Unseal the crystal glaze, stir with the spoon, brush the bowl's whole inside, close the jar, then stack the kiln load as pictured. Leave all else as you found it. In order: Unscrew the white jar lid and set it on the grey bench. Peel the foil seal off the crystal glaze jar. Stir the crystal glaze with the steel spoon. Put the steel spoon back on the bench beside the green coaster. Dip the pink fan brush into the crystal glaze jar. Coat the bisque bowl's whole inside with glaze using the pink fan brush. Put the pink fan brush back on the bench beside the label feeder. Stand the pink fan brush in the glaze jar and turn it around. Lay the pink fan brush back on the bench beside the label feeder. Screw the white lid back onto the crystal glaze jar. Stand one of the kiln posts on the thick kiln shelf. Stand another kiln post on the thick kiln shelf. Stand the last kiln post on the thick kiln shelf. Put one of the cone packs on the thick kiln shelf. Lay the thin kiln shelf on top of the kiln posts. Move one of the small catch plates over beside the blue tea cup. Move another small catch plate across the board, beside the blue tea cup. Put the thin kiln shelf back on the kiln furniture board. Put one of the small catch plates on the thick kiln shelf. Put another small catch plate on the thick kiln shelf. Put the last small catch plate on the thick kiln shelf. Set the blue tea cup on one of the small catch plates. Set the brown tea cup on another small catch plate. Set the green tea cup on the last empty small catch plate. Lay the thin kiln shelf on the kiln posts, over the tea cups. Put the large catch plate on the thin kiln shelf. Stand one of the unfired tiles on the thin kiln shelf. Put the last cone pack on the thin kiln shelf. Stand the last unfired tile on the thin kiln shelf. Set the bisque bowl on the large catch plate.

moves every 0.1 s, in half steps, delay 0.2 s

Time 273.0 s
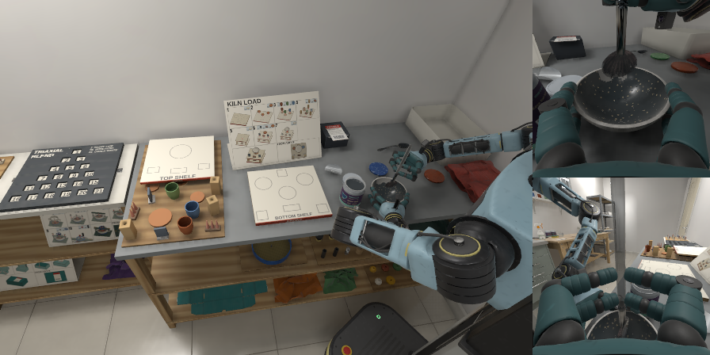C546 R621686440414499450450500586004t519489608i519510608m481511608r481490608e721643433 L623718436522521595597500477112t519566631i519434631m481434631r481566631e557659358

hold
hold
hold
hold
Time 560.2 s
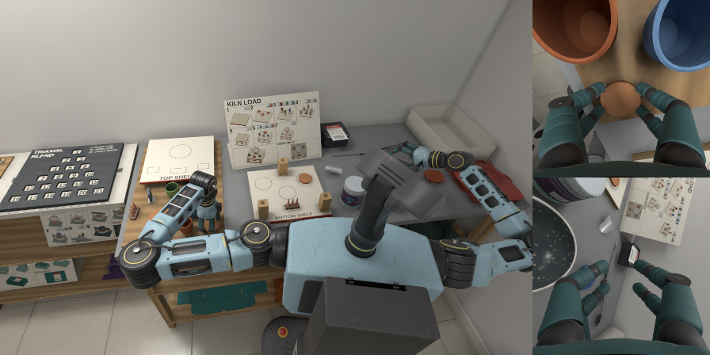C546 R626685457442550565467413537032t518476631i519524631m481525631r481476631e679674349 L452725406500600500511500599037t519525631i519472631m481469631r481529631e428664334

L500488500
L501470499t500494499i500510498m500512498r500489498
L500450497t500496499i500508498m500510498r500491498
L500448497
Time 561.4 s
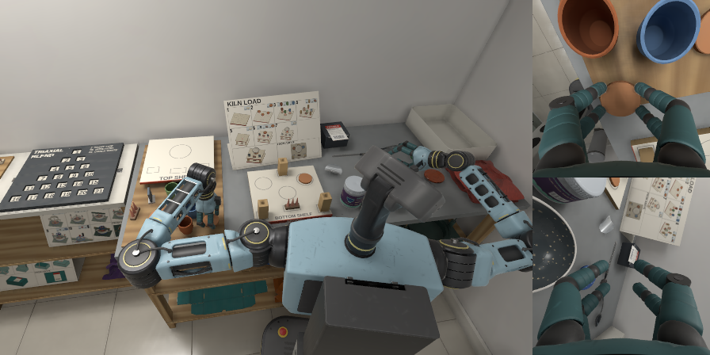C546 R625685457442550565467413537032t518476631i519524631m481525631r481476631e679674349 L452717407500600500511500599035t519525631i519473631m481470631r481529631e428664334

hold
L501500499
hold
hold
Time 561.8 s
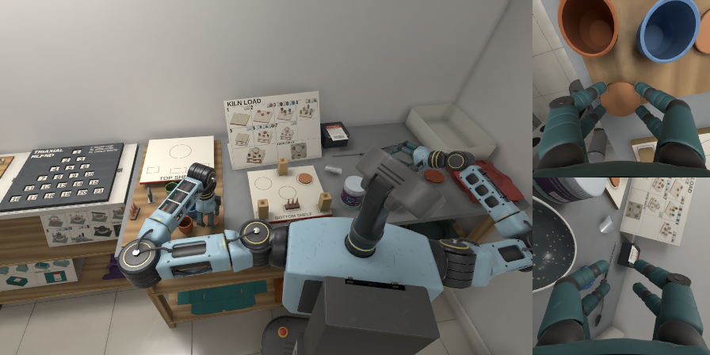C546 R625685457442550565467413537032t518476631i519524631m481525631r481476631e679674349 L452717407500600500511500599035t519525631i519473631m481470631r481529631e428663334

hold
hold
hold
hold
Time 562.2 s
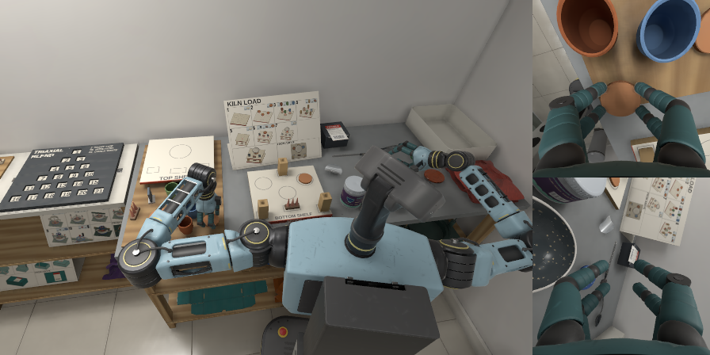C546 R625685457442550565467413537032t518476631i519524631m481525631r481476631e679674349 L452717407500600500511500599035t519525631i519473631m481470631r481529631e428663334

L528490528
L557484562
L577484585
L583488590m500514497r500487497
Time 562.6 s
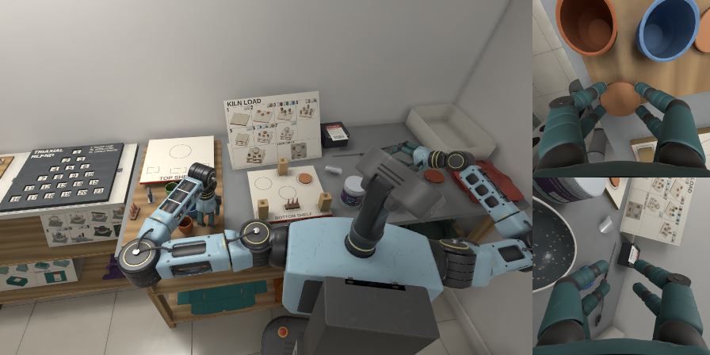C546 R625685456442550565467413537032t518476631i519524631m481525631r481476631e679674349 L455716409500600500511500599035t519525631i519473631m481470631r481529631e427663341

L583492588
L584494586
L583496588
Re500502500 L581500589e545492615
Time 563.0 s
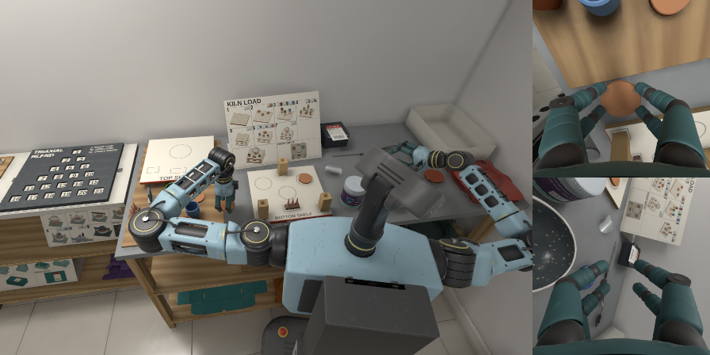C546 R625685457442550565467413537032t518476631i519524631m481525631r481476631e679674349 L471714428499600499511501599035t519525631i519473631m481470631r481529631e429662365

L581502589e554490610
L581504589
L581508589
L580514585
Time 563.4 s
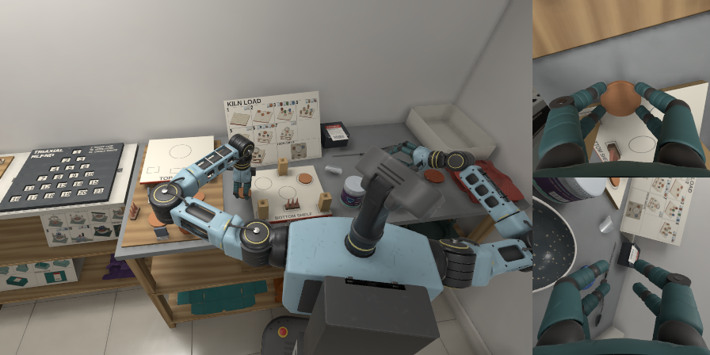C546 R625685457442550565467413537032t518476631i519524631m481525631r481476631e679674349 L484715443499600499511501599035t519525631i519473631m481470631r481529631e438661385

L569526573
L553536555
L529540531
L511534512
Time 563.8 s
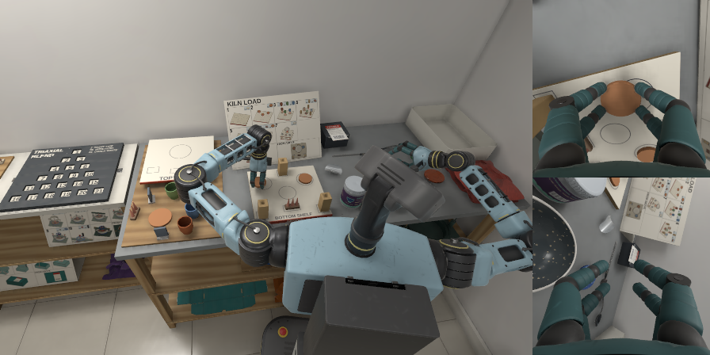C546 R626685457442550565467413537032t518476631i519524631m481525631r481476631e679674349 L499719458499600499511501599035t519525631i519473631m481470631r481529631e450662400

L500520503
hold
hold
hold
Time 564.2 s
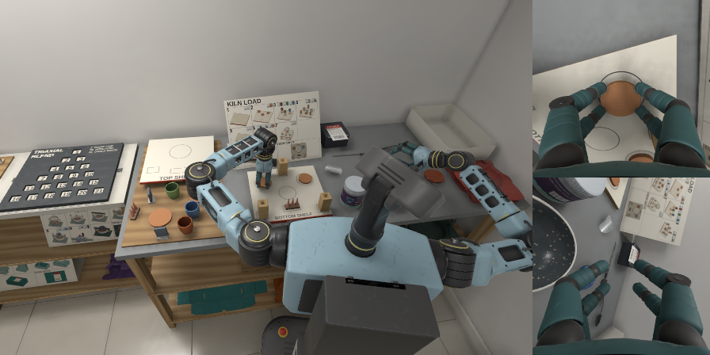C546 R626685457442550565467413537032t518476631i519524631m481525631r481476631e679674349 L501724460500600500511500599035t519525631i519473631m481470631r481529631e452663401

hold
Lt500495499i500509498m500510498r500490498
Lt500498500i500503500m500504500r500497500
Lt500501500i500499500m500499500r500501500
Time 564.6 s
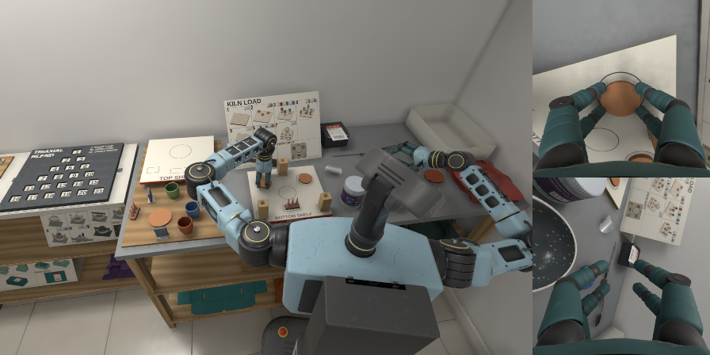C546 R626685457442550565467413537032t518476631i519524631m481525631r481476631e679674349 L501724460500600500511500599035t519525631i519473631m481470631r481529631e452663401

Lt500503500i500497500m500497500r500503500
L498502496t500505500i500495500m500495500r500505500
Lt500511500i500491500m500492500r500508500
Lt500509500i500491500m500491500r500509500
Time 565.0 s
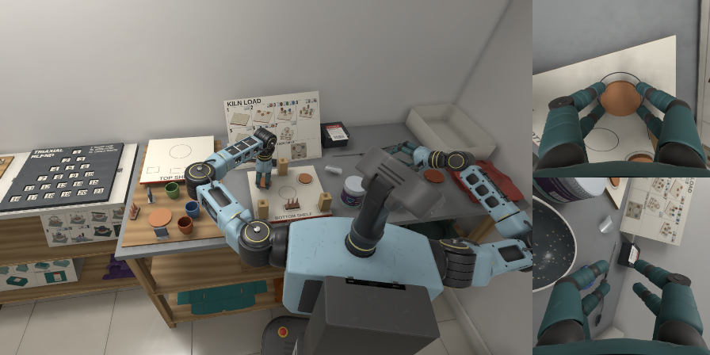C546 R626685457442550565467413537032t518476631i519524631m481525631r481476631e679674349 L501724460500600500511500599040t519527631i519471631m481468631r481531631e452663401

Lt499506500i500491500m500491500r500508500
Lr500506499
L499500499i500496500m500495500r500504500
L499496499r500502500
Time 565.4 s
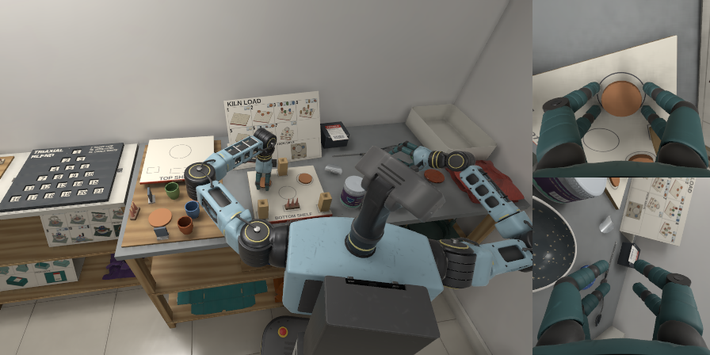C546 R626685457442550565467413537032t518476631i519524631m481525631r481476631e679674349 L501724460500600500511500599057t519536631i519463631m481460631r481539631e452663401

L500474500t500498500i500501500m500501500r500498500
L500452500t500495500i500508500m500509500r500491500
L500456497t500491499i500514499m500515499r500485499
L500476497t500501500i500502500m500505500r500497500
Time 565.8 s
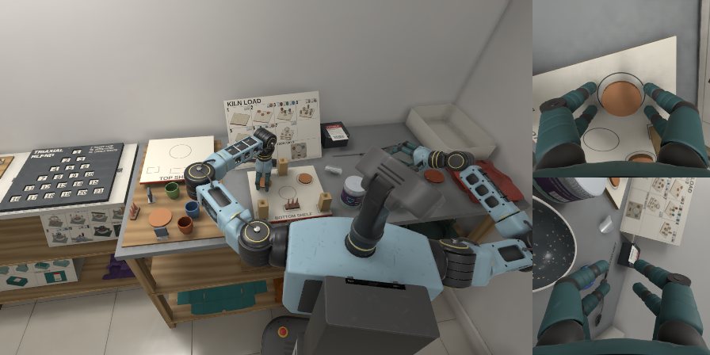C546 R626685457442550565467413537032t518476631i519524631m481525631r481476631e679674349 L500721460500600500511500599059t518536631i519461631m481458631r481541631e452662401

hold
L499498499
hold
hold
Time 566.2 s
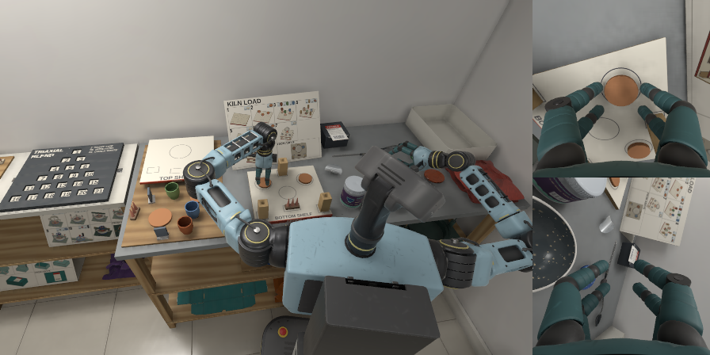C546 R626685457442550565467413537032t518476631i519524631m481525631r481476631e679674349 L501717460500600500511500599053t518535631i519465631m481465631r481535631e452661401

hold
hold
hold
L457494485500514500500t500502500i500499500m500498500r500501500
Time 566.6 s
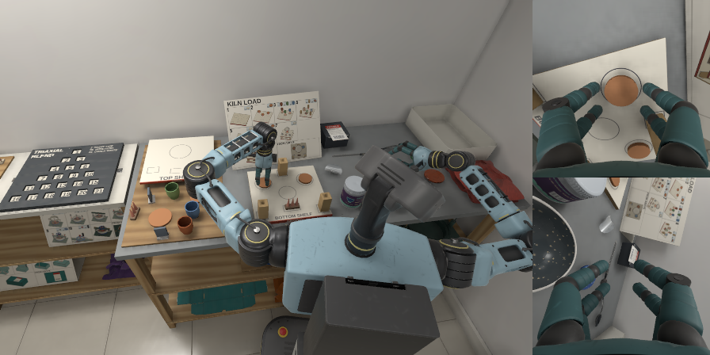C546 R626685457442550565467413537032t518476631i519524631m481525631r481476631e679674349 L500717460500600500511500599055t518535631i519464631m481465631r481536631e452661401

L414490474500528500500
L383488465499538499500
L376488461499542499500i500499500
L378488463500542500500
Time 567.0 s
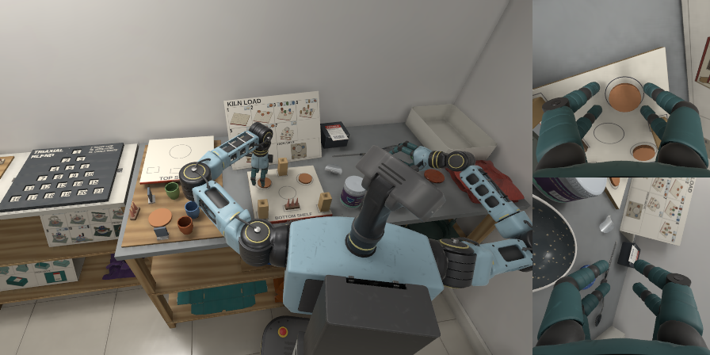C546 R626685457442550565467413537032t518476631i519524631m481525631r481476631e679674349 L488716457500600500525500597057t518537631i519464631m481463631r481537631e444661394

L379486461500542500500
L380486463499540501500
L379486461499540501500
L378488463499540501500
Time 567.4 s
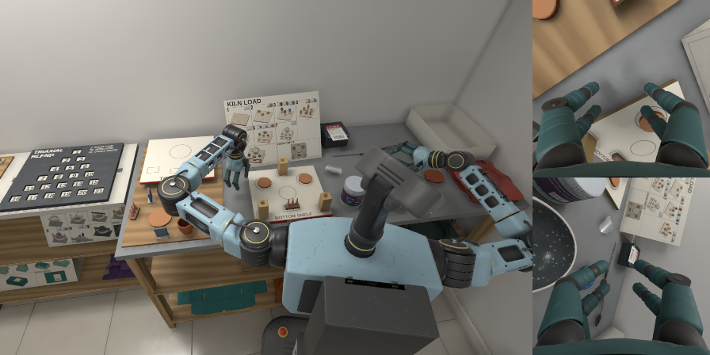C546 R625685457442550565467413537032t518476631i519524631m481525631r481476631e679674349 L469714451501600500547499588058t518537631i519463631m481463631r481537631e435661380

L378488463500542500500
L380488463500542500500
L388486464500540503500
L422490476500526503500
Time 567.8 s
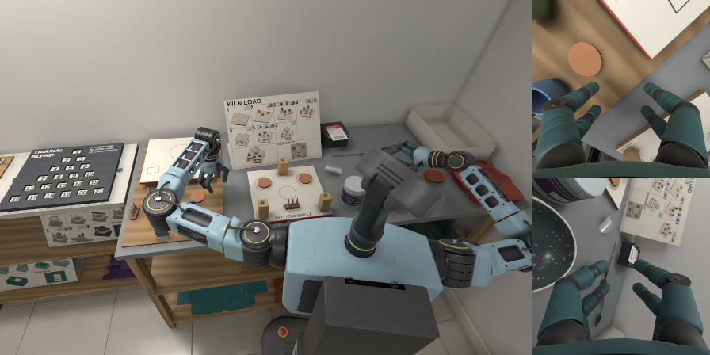C546 R625685457442550565467413537032t518476631i519524631m481525631r481476631e679674349 L447712445501600500568499574058t518537631i519463631m481463631r481537631e430662368

L463496488
hold
L501498499
hold
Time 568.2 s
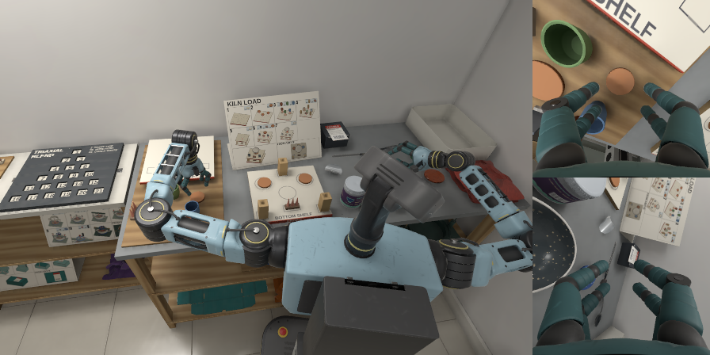C546 R625685457442550565467413537032t518476631i519524631m481525631r481476631e679674349 L434710441500600500578500563058t518537631i519463631m481463631r481537631e429662364

hold
hold
hold
hold
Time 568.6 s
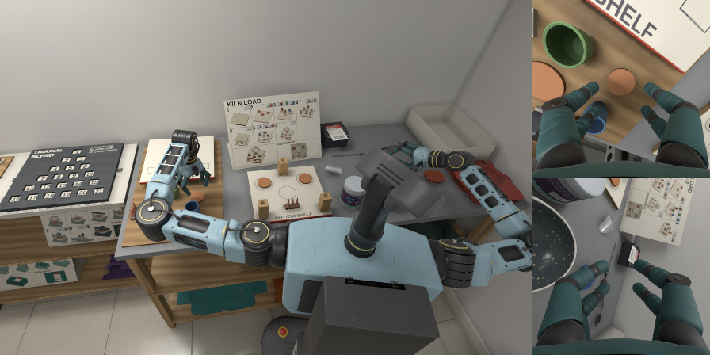C546 R625685457442550565467413537032t518476631i519524631m481525631r481476631e679674349 L434710441500600500578500563058t518537631i519463631m481463631r481537631e429662364

hold
hold
hold
hold
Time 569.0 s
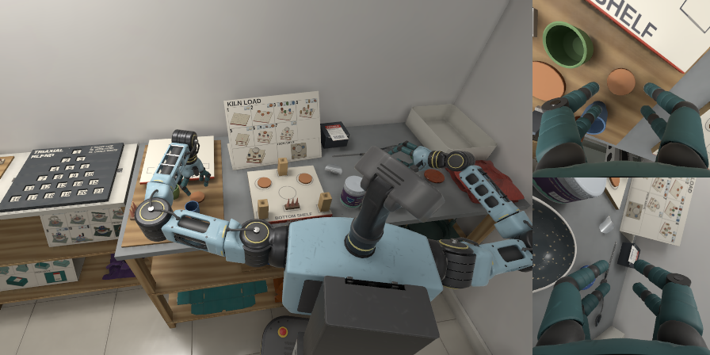C546 R625685457442550565467413537032t518476631i519524631m481525631r481476631e679674349 L434710441500600500578500563058t518537631i519463631m481463631r481537631e429662365

hold
L500522497
L500546497
L500564497
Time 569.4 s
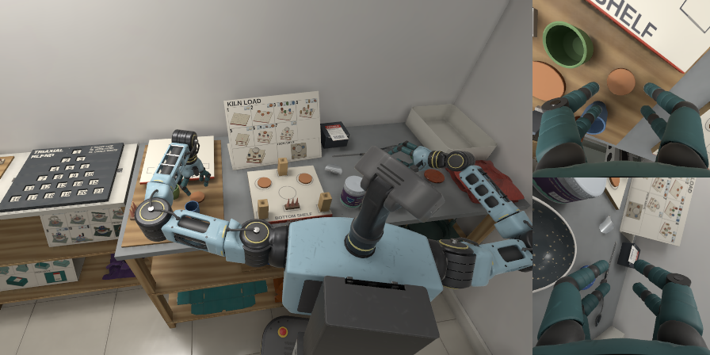C546 R625685457442550565467413537032t518476631i519524631m481525631r481476631e679674349 L434710441500600500578500563058t518537631i519463631m481463631r481537631e429662364

L499564499
L499554499
L500542497
L500524497
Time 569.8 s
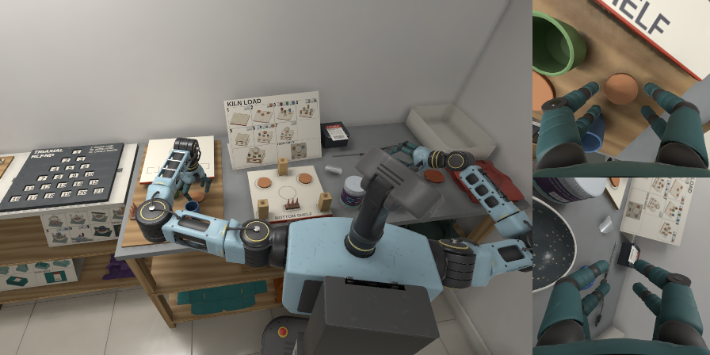C546 R625685457442550565467413537032t518476631i519524631m481525631r481476631e679674349 L434723441500600499578500563058t518537631i519463631m481463631r481537631e429663365

hold
hold
hold
hold
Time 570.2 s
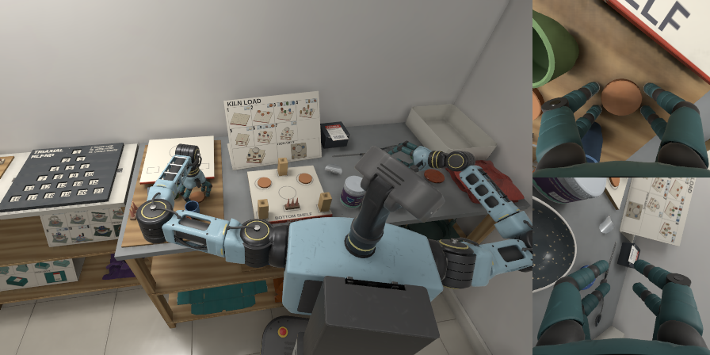C546 R626685457442550565467413537032t518476631i519524631m481525631r481476631e679674349 L434725441500600500578500563058t518537631i519463631m481463631r481537631e429663365

Lt500495500i500505500m500505500r500495500
hold
hold
Lt500495500i500505500m500505500r500495500
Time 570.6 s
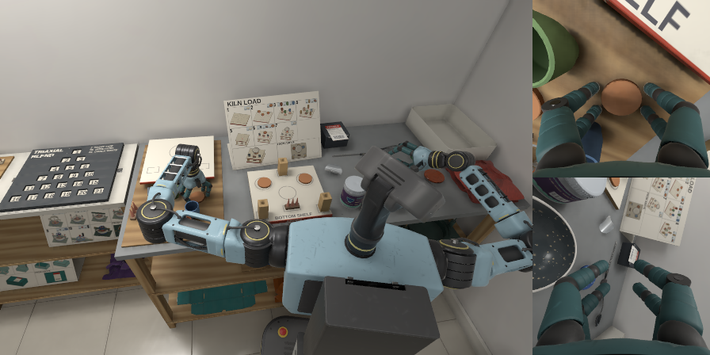C546 R626685457442550565467413537032t518476631i519524631m481525631r481476631e679674349 L434725441500600500578500563055t518536631i519464631m481464631r481536631e429663365

Lt500495500i500505500m500505500r500495500
Li500505500m500505500
Lt500495500i500505500m500505500r500495500
Lt500495500i500505500m500505500r500495500
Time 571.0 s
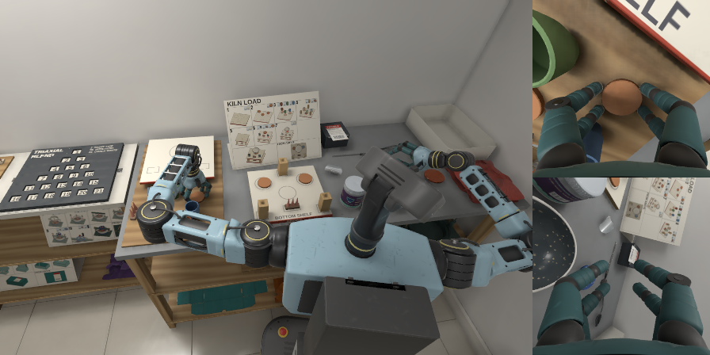C546 R626685457442550565467413537032t518476631i519524631m481525631r481476631e679674349 L434725441500600500578500563046t518531631i519469631m481468631r481531631e429663365

Lt500498500i500501500m500505500
Li500503500m500502500r500498500
Lt500496499i500508498m500507498r500493498
Lt500492498i500514497m500513497r500488497
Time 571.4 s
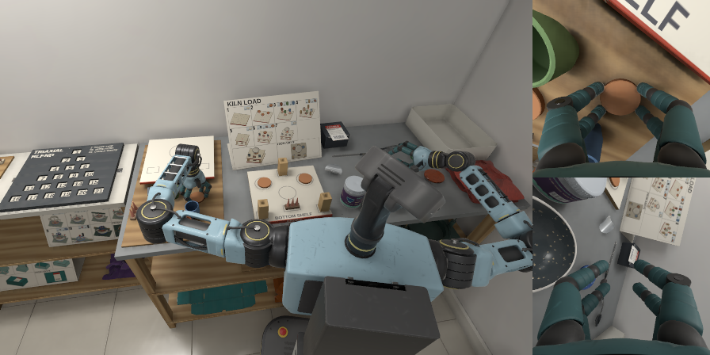C546 R626685457442550565467413537032t518476631i519524631m481525631r481476631e679674349 L434725441500600500578500563043t518528631i519469631m481470631r481529631e429663365

L500498497t500491498i500515497m500514497r500486497
L500488497i500514497r500487497
L500472497
L501452499
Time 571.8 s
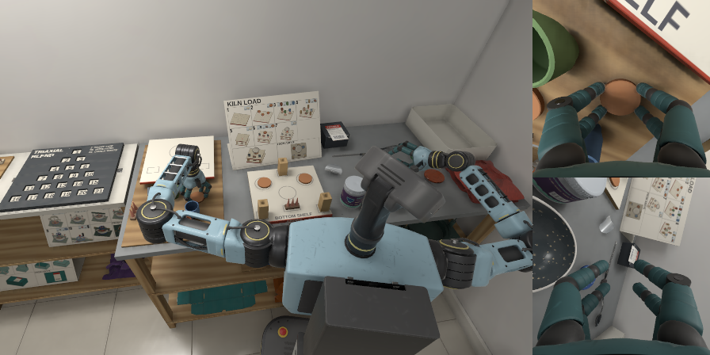C546 R625685457442550565467413537032t518476631i519524631m481525631r481476631e679674349 L434725441500600500578500563039t518527631i519471631m481471631r481527631e429663364

L501448499
L501464499
hold
hold
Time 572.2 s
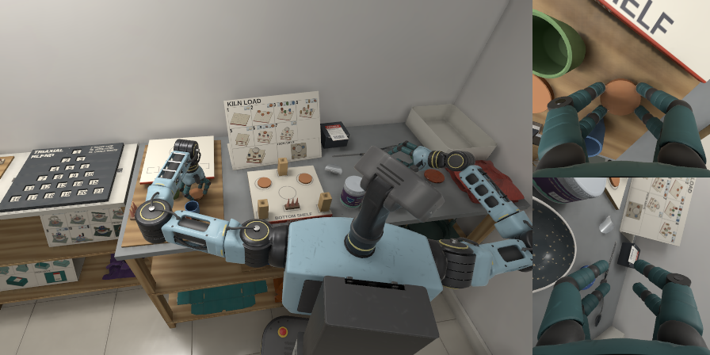C546 R625685457442550565467413537032t518476631i519524631m481525631r481476631e679674349 L434718441500600500578500563039t518527631i519471631m481471631r481527631e429662364

hold
hold
hold
hold
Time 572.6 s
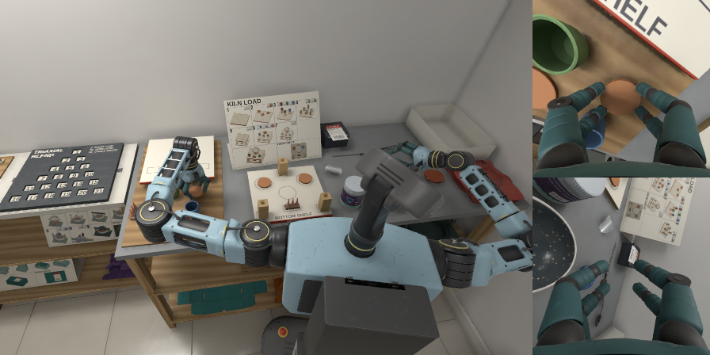C546 R625685457442550565467413537032t518476631i519524631m481525631r481476631e679674349 L434717441500600500578500563039t518527631i519471631m481471631r481527631e429662364

L504494498500502500500
L524474500500504500500
L552454501500508500500
L585456504500516500500
